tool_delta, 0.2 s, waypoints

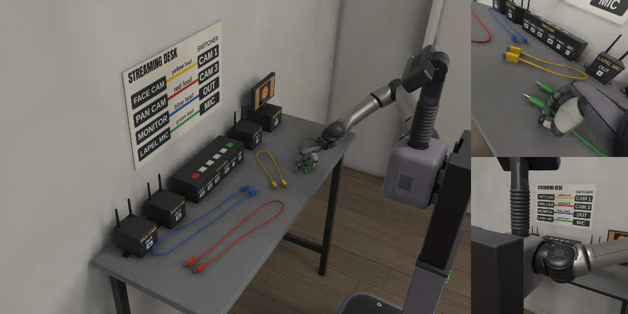R 291 1167 1638, -11 90 -42, -97 0 26, 0, tips 15 31 90, 16 46 91, 5 36 61, -8 33 54. Base. Camera 1164, 0 56 83, 100 0 0

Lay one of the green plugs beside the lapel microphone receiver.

R503501494t500504498i501495498m500500497r500500497
